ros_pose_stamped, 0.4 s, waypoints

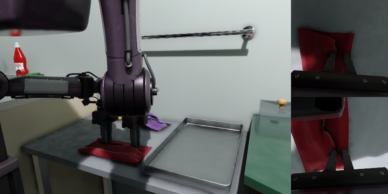R 384 -55 739, -8 -1 -100, 100 3 -8, 15. L 376 70 741, -7 0 -100, 100 2 -7, 21. Base. Camera -257 -432 1104, 86 44 -25, 44 -90 -4
right_pose: {position: {x: 0.3842, y: -0.0551, z: 0.7394}, orientation: {x: -0.697, y: -0.716, z: 0.031, w: 0.027}}
right_gripper: {position: 0.0148}
left_pose: {position: {x: 0.3757, y: 0.0698, z: 0.7405}, orientation: {x: -0.698, y: -0.715, z: 0.023, w: 0.024}}
left_gripper: {position: 0.0207}
base: {forward: 0.0000, left: 0.0000, turn_left: 0.000}

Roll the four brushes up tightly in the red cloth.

right_pose: {position: {x: 0.3841, y: -0.0550, z: 0.7372}, orientation: {x: -0.700, y: -0.713, z: 0.028, w: 0.031}}
right_gripper: {position: 0.0146}
left_pose: {position: {x: 0.3742, y: 0.0697, z: 0.7366}, orientation: {x: -0.698, y: -0.715, z: 0.024, w: 0.025}}
base: {forward: 0.0007, left: 0.0007, turn_left: 0.000}
